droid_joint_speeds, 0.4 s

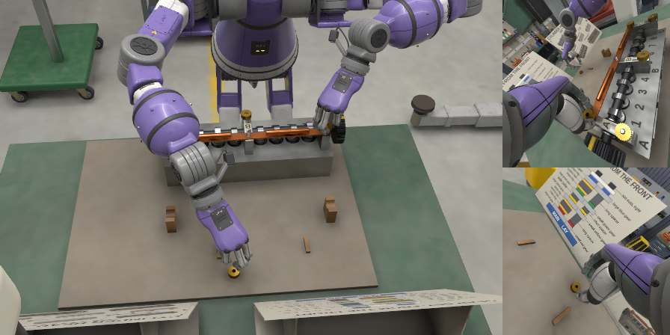R joints 123 24 -109 54 108 -45 -5, 706 -118 84, -1 0 -100, 85 52 -1, 35, tips 15 22 124, 24 72 125, 7 72 126, -10 40 66. L joints 147 62 -110 133 86 -54 34, 422 122 166, 0 -1 -100, -76 65 0, 18, tips 16 -30 124, 24 -63 125, 6 -63 125, -10 -43 56. Torso joints 429. Base. Camera 1261 -134 1001, -65 6 -76, 8 100 1

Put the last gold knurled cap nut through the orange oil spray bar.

[-0.12, -0.09, 0.05, -0.18, 0.01, 0.02, -0.08, 0.63, 0.000, 0.000, 0.000, 0.000, 0.000, 0.000, 0.000, 0.000, 0.000, 0.000, 0.000, 0.000, 0.00, 0.00, 0.00, -0.01, 0.01, 0.00, -0.01, 0.97, 0.000, 0.000, 0.000, 0.000, 0.000, 0.000, 0.000, 0.000, 0.000, 0.000, 0.000, 0.000, 0.000, 0.000, 0.000, 0.000]
